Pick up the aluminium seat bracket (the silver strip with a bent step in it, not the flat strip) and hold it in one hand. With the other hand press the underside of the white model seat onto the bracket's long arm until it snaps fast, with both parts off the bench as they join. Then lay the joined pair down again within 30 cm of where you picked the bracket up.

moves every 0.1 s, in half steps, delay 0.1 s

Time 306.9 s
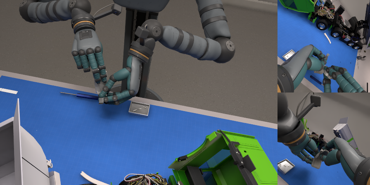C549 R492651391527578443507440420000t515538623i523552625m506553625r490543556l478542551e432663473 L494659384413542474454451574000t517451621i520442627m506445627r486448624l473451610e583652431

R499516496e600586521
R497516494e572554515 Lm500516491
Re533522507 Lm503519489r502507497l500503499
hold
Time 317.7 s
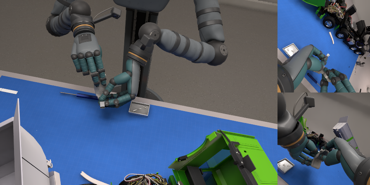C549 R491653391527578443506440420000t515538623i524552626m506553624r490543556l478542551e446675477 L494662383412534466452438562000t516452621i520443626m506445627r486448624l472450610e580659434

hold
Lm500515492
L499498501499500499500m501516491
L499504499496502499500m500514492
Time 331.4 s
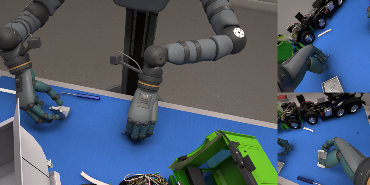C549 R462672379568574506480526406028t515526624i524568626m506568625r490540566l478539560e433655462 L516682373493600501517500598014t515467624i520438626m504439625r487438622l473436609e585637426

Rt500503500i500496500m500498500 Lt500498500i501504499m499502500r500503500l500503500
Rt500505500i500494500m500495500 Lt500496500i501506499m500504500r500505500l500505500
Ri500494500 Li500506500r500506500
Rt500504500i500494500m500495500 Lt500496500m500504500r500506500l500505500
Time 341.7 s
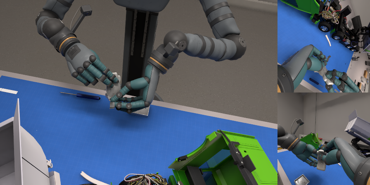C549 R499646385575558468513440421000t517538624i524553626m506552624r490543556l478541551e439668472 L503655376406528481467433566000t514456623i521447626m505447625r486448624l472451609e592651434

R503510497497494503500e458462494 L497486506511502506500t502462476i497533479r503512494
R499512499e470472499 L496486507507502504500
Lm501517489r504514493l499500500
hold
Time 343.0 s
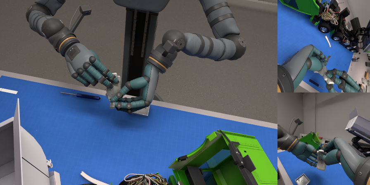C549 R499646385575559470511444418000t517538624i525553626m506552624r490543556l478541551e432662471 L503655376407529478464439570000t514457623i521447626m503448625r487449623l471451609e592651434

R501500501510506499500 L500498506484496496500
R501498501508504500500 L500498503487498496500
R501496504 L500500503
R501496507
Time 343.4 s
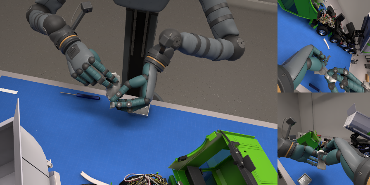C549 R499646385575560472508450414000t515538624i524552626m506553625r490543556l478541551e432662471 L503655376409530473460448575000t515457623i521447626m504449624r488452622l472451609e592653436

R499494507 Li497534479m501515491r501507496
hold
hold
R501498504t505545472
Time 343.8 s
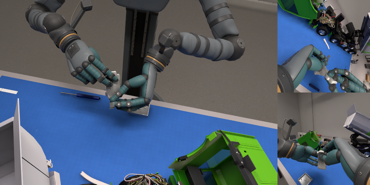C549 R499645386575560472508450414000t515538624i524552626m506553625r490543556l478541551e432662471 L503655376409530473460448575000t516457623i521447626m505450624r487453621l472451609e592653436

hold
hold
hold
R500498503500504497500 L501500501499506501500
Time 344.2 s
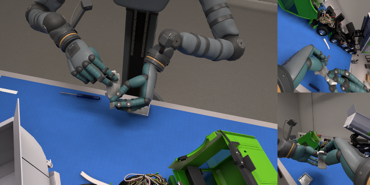C549 R499645386575560472508450414000t514538624i524551626m506553625r490543556l478541551e432662471 L503655376409530473460448575000t516457623i521447626m505450624r487453621l472451609e592653436

R499498504500508494500 L500500500499512501500
R500498506500508494500 L499500499499516501500
R500498506499508496500 L499500499499518501500
R501500504499506496500 L500500500500514503500
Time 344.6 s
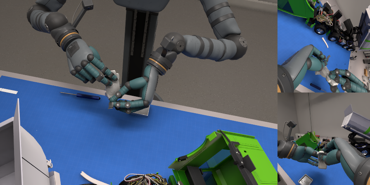C549 R499645386575558468501450413000t514537624i524550626m506553625r490543556l478541551e432663472 L502656376406529481468448579000t516457623i521447626m505450624r487453621l472451609e594652436

R501500504500504497500t508545471i491472483 L501500501501510501500
L501500501500506500500
hold
hold
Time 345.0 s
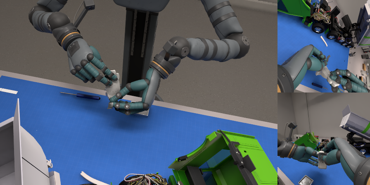C549 R499645386575557466498450413000t514537624i524550626m506553625r490543556l478541551e433665473 L502656376405528488474447581000t516457623i521447626m505450624r487453621l472451609e595651436

L500498503
hold
L497498503
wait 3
R503498500501500504500
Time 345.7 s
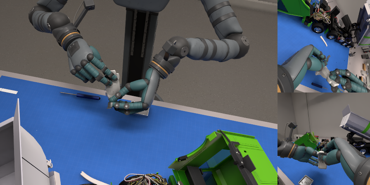C549 R499645386575557466498450413000t514537624i524550626m506553625r490543556l478541551e433665473 L502656376405528487474447581000t516457623i521447626m505450624r487453621l472451609e595651436

R506498500504500507500
R506500497504498507500
R506502497
R503502500500498503500 L500498503501500501500
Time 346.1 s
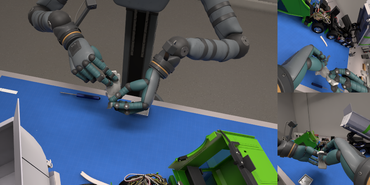C549 R499645385573561468501452412000t514537624i524550626m506553625r490543556l478541551e433663471 L502656376405528487474447581000t516457623i521447626m505450624r487453621l472451609e595651436

R501502501499498501500 L499496504503500500500
R500504503497496500500 L499496504506500500500
R500504503496496499500 L499496504506502500500
L499494504504502501500
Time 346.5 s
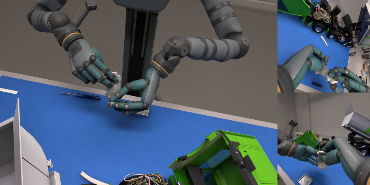C549 R500646385573561469503451413000t514538624i524551626m506553625r490543556l478541551e433663471 L502656376405528488474445579000t516457623i521447626m505449624r487452622l472451609e595651436

R500504500499500501500
hold
Rt508545471i491471482 L499496504500500500500
hold
hold
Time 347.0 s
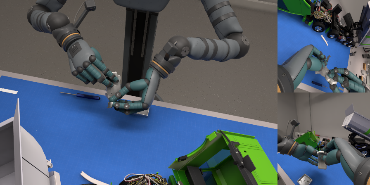C549 R499646385573560468504450413000t514537624i524551626m506553625r490543556l478541551e433663471 L502656376405528489474444579000t516457623i521447626m505449624r486452622l472451609e595650435

R501506501497502500500 L499494504506504500500
R503508500494504500500 L499492504511508503500
R503510500493504501500 L497488503516510504500
R501514499493502501500 L497486503517510503500
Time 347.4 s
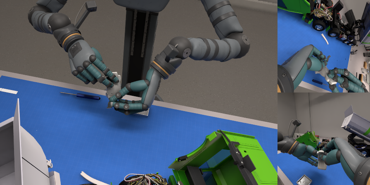C549 R500646385573559465502448415000t515538624i524551626m506553625r490543556l478541551e433664472 L502656376404529494477440576000t516457623i521447626m505449624r486451622l472451609e595650435

R501518499492502503500 L496484504520510503500t502461475r503510495
R501520496489502503500 L494480506521510501500
R501520496489502503500t506544472i490469482 L494478503523512503500
R501522496490500504500t506545470i491472485m499479486 L494478503523512503500t508457469i497528484m501513492r504511495
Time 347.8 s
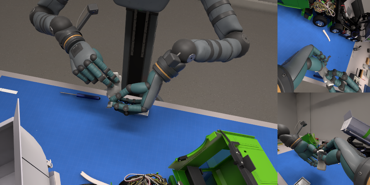C549 R500646385572556459501440420000t517538623i524553626m506553625r490543556l478541551e434666474 L502655376404529506482427566000t514457623i521448626m504447625r485446624l472451609e592646431

R501524496492498503500 L494478506518508501500
R500522494493496504500e484488499 L494480506513502501500
R500518497497492503500e475474494 L494484509506496503500t509458470l501503499e499488493
R496516499501492501500e473468493 L496488510499492501500
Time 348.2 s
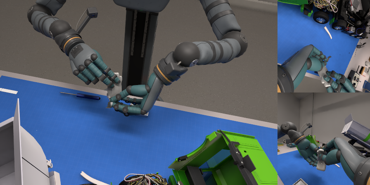C549 R500646385574554459505435424000t518539623i525554627m506553624r490543556l478541551e430663474 L502655375405529509482422560000t514456623i522447626m502445626r487443625l472450610e590644430

R496512499503494500500 L499490510492488500500
R497508500504494499500 L500494508486488500500
R499506501507496499500 L499498507483490500500r502514493l501500500
R500504503508500500500 L500498506482490501500
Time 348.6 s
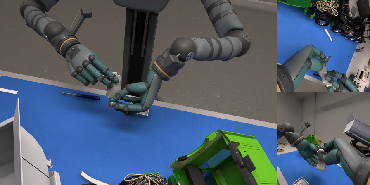C549 R499646385576554465508438422000t517539623i525554627m506553624r490543556l478541551e427658474 L502655376405531499476429566000t515456623i522447626m502446625r487446624l473453609e593645431

R501502501508502500500 L501498504484494501500t508457469m503514493r501511495l499499500
R501502501506502500500 L501498504489498500500r501508496l500501499
R501502501506504500500 L501498504492498500500
R501502501506504500500 L501498504493498501500
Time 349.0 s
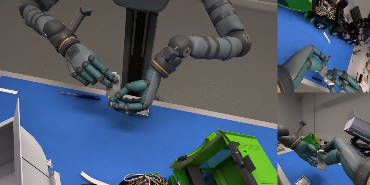C549 R499646385576555466507441420000t517539623i525553627m506553625r490543556l478541551e427658473 L502655376405530493474435571000t516456623i522447626m509447625r487447623l473452608e594646433

R503502503506504500500 L500500503494500500500
R501502501504504501500 L500498503496500501500t506457469i496529483m496514492r501506497
R500502503504502501500t507545470i491472485m499478485 L500498503496500501500
R500502503503502500500
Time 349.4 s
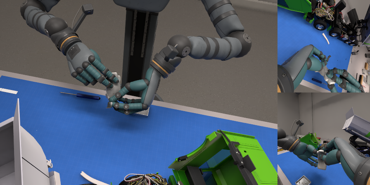C549 R499646385575557466505444417000t516539623i525553626m506553625r490543556l478541551e428659473 L502655376405529492474438574000t516456623i522446626m506447625r487448623l473453608e595647433

R500502503503502500500 L503500503497500500500i496530483m501513493r501505498
R503502503503502500500
R501500501503502500500
L501498501
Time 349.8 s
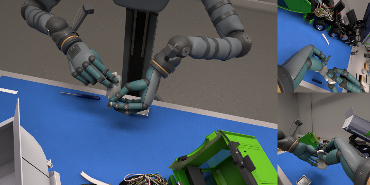C549 R499646385575557466504446416000t516539623i524553626m506554625r490543556l478541551e428659473 L502655376405529491474439575000t517456623i522446626m508447625r488448623l473453608e595648434

R500502503 Lm497515492
hold
hold
R501498504 Lm499513493r500504498
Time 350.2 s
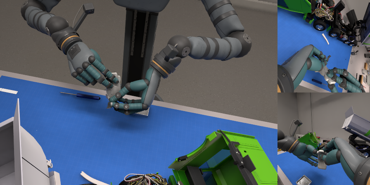C549 R499646385575557466504446416000t516539623i524553626m506554625r490543556l478541551e428659473 L502655376405529491474439575000t516456623i522446626m505447625r488448623l473453608e595648434

R500498506
R500496506t509545470m499476484
R500496506 Lm502511494r501504499
R500496506
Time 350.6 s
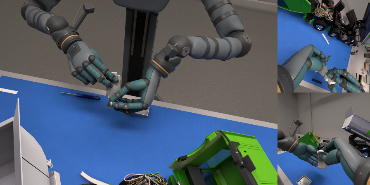C549 R499646385575558466504446416000t516539623i524553626m506554625r490543556l478541551e428659473 L502655376405529491475439575000t516456623i522446626m502447625r487448622l473453608e595648434

R499496507
R500496506
hold
hold
R501498504
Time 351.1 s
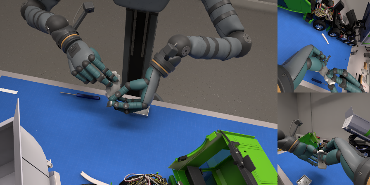C549 R499646386574558466504446416000t516539623i524553626m506554625r490543556l478541551e428659473 L502655376405529491475439575000t516456623i522446626m503447625r487448623l473453608e595648434

R501500501 Lt503465479i497524488m502509496r500503499
Lt501487495i499508497m501503499r500501500
R501502501 Lt500501500i500499500m499500500r500499500
Lt500501500i500499500m499499500l500498500
R501500501 Lt500501499i500498499m499498499r500498500l500497500
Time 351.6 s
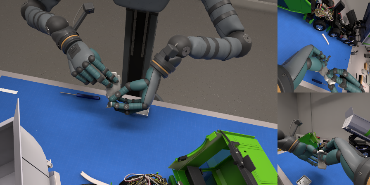C549 R499646385575557466504446416000t516539623i524553626m506554625r490543556l478541551e428659473 L502655376405529491474439575000t516458623i522445626m503446626r487447623l473453608e595648434

Lt500501499i500498499m500497499r500497500l500496500
L500498500t500505500i500494499m500494499r501493499l499493500
Lt500509501i500493499m501494500r500491499l500491500
L501498499i499494500r500494499l499490501
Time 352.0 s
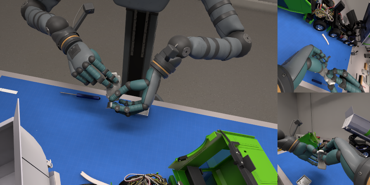C549 R499646385575557466504446416000t516539623i524553626m506553625r490543556l478541551e428659473 L502655375405529491474439575008t516463623i522439625m503440625r488440622l472445608e595647434

L503498497t500504501i499498500l500491501
Rt510545469i492473485 L506498497i500501501
L510498499i500502500r500501500
L514496500i500502500
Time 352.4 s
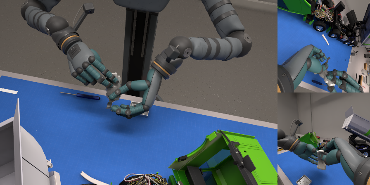C549 R499646385575557467504446416000t518539623i524553627m505552624r490543556l478541551e428659473 L503655374405529491474439575014t516467624i521438626m503438625r487438622l472437609e595647434

L521492501
L527490501
L537488500
Rt507545469m499479485 L542486503
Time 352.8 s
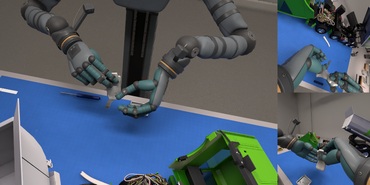C549 R499646385575557467504446416000t518539623i524554627m505552624r490543556l478541551e428659473 L509653374405529491474439575014t516467624i521439625m503438625r487438622l472436609e600646436

L540488503t499501500
L531490503
L516494501
hold
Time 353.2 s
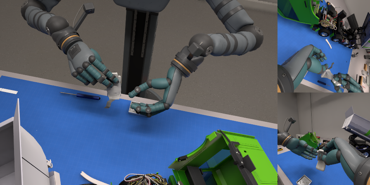C549 R499646385575557466504446416000t518539623i524554627m506552624r490543556l478541551e428659473 L516651374405529491475439575015t515468624i521439625m503438625r487438622l472436609e604644438

hold
hold
R500500503504500501500 L509494506
R499502501508498503500 L521488507
R496506499513496504500 L538478510
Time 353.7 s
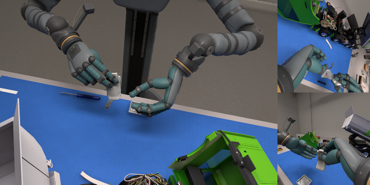C549 R499646385574559468504448415000t518539623i524554627m506552624r490543556l478541551e428658472 L517650374405529491474439575015t515468624i521439625m503438625r487438622l472436609e606643439

R492510497518494507500 L552470513
R489514494525494511500 L565462514
R489516492527494513500 L571458517e545464534
R490516493528492511500 L568460517
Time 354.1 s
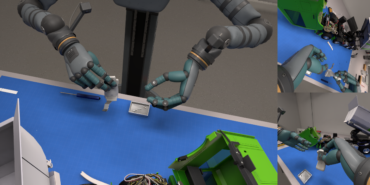C549 R497649384571567481511462408000t518539623i524554627m506552624r490543556l478541551e427653467 L529644377405529491474439575015t515468624i521439625m503438625r487438622l472436609e615637446

R489518494528492511500 L559464514
R489518494525494511500 L540476511
R491522494523494508500 L524484507
R493530496517496506500 L510492504
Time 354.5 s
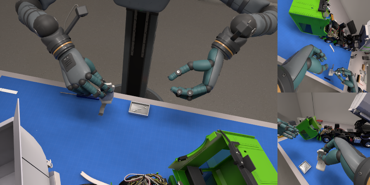C549 R495653383567574497518481403000t518539623i524554627m506552624r490543556l478541551e428648462 L540637379405529491474439575015t515468624i521439625m503438625r487438622l472436609e620633451

R496536499510498504500
R496536501
R497534503501500501500
R497524503
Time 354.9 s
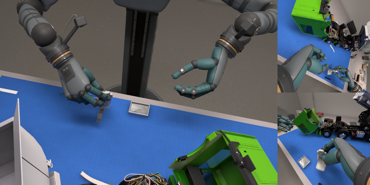C549 R494661382564576506520490403000t518539623i524554627m506552624r490543556l478541551e430649461 L541637379405529491474439575015t515468624i521439625m503438625r487438622l472436609e621632452

R500514503
R500506503
Rt506546469i492473486m499480486
hold
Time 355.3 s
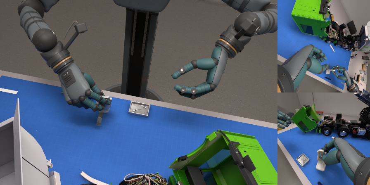C549 R494665383564577506520491403000t518539623i524554627m506552624r490543556l478541551e430650461 L541637379405529491474439575015t515468624i521439625m503438625r487438622l472436609e621632452

hold
hold
hold
R497498503
hold
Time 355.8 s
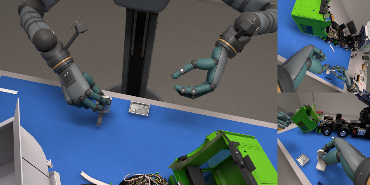C549 R494665383564577506520491403000t518539623i525554627m506552624r490543556l478541551e430650461 L541637379405529491475439575015t515468624i521439625m503438625r487438622l472436609e620632452

hold
hold
R499504501
R500508500501500501500
R501514501503502503500
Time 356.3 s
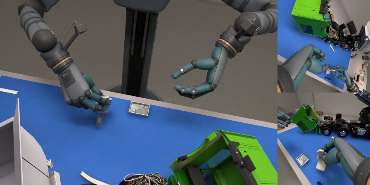C549 R494665382564577506520491402000t518539623i525554627m506552624r490543556l478541551e430650462 L541637379405529491475439575015t515468624i521439625m503438625r487438622l472436609e620632452

R501518501503502506500
R501516501
R501512501
R500510503
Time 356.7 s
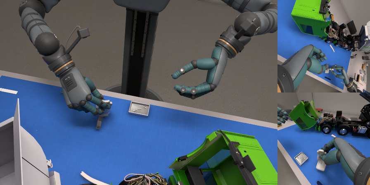C549 R494669382562578507520493402000t518539623i525554627m506552624r490543556l478541551e431651461 L541637379405529491475439575015t515468624i521439625m503438625r487438622l472436609e620632452

hold
R499502504
hold
R497500503501502501500
hold
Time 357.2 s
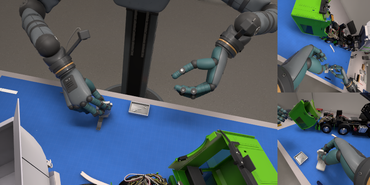C549 R494670382562578507519493402000t518539623i525554627m506552624r490543556l478541551e431651461 L541637379405529491475439575015t515468624i521439625m503438625r487438622l472436609e620632452

R500500503500500500500
Rt504536480i494479491m499484490
Rt501514495i498493498m500494497
Rt500499500i500501500m500501500
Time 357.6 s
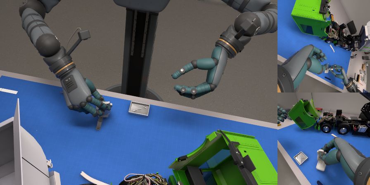C549 R494670382562578507519494402000t518539623i525554627m506552624r490543556l478541551e431651461 L541637379405529491474439575015t515468624i521439625m503438625r487438622l472436609e620632452

Rt500499500
Rt500499500i500502500m499502500
Rt500499499i500504500m500503500
Rt500497499i500507499m500506500r500499501l500499501
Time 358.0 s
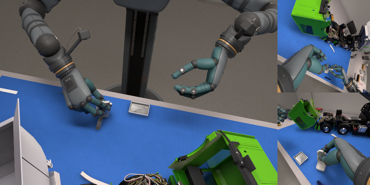C549 R494670382562578507519494402005t518535624i524554627m505554624r490543556l478541551e431651461 L541637379405529491474439575015t515468624i521439625m503438625r487438622l472436609e620632452

Rt498490500i500516498m500512501r500500503l501498503
Rt498485501i499517498m500516501r500499504l501498505
Rt498488501i500515499m501514501r500499503
Rt499494500i500507500r500497504
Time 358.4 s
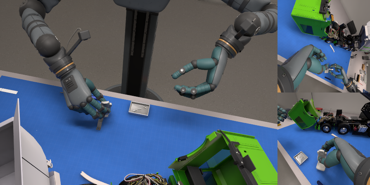C549 R494670382562578507519494402031t516524624i524570625m506568625r490542560l479539555e431651461 L541637379405529491475439575015t515468624i521439625m503438625r487438622l472436609e620632452

Ri500502500r500498504l500500502
Rt499500500
Ri500499500r500500502l500500502
Rr500500502
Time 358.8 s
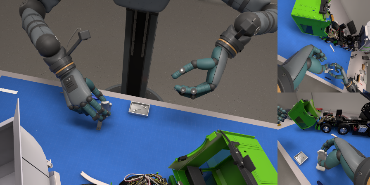C549 R494670382562578507519494402039t515520624i524574625m507573625r490540564l478539558e431651461 L541637379405529491475439575015t515468624i521439625m503438625r487438622l472436609e620632452

Rl501500502
Rt500497500i500503500m500503500
R499494501t500494500i500506500m500506500
R497488500
R496478499
R494468497
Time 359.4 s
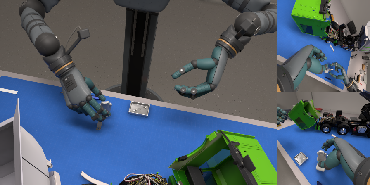C549 R494669382562578507519494402049t515515624i524579625m507579626r490540566l479539559e431651461 L541637379405529491475439575015t515468624i521439625m503438625r487438622l472436609e620632452

R492458497
R489450497
R483440494
R477436494
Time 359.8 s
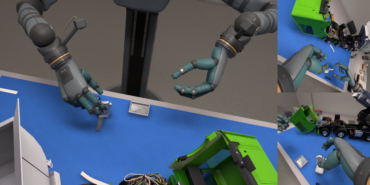C549 R492657380562578507519494402050t515514624i524579625m507579626r490540566l479539559e430645458 L541637379405529491475439575015t515468624i521439625m503438625r487438622l472436609e620632452

R473436493
R473440496
R480454497
R486472500
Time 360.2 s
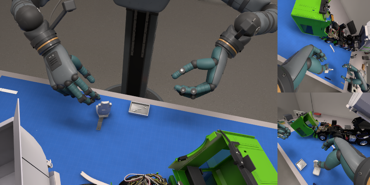C549 R486645379562578507519494402050t515514624i524579625m507579626r490540566l479539559e429638456 L541637379405529491475439575015t515468624i521439625m503438625r487438622l472436609e621632452

R493486501
hold
hold
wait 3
R500502503
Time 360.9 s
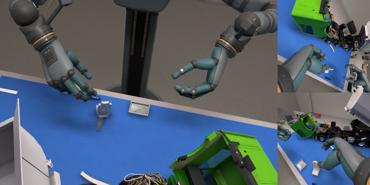C549 R486643378562578507519494402050t515514624i524579625m507579626r490540566l479539559e429637455 L541637379405529491474439575015t515468624i521439625m503438625r487438622l472436609e621632452

hold
R500500503
hold
hold
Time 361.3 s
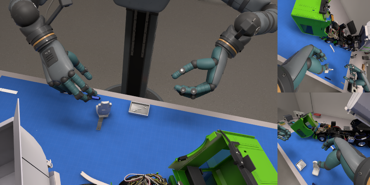C549 R486644378562578507519494402050t515514624i524579625m507579626r490540566l479539559e429637455 L541637379405529491474439575015t515468624i521439625m503438625r487438622l472436609e621632452

hold
hold
hold
hold
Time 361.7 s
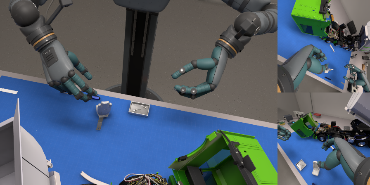C549 R486644378562578507519494402050t515514624i524579625m507579626r490540566l479539559e429637455 L541637379405529491474439575015t515468624i521439625m503438625r487438622l472436609e621632452

hold
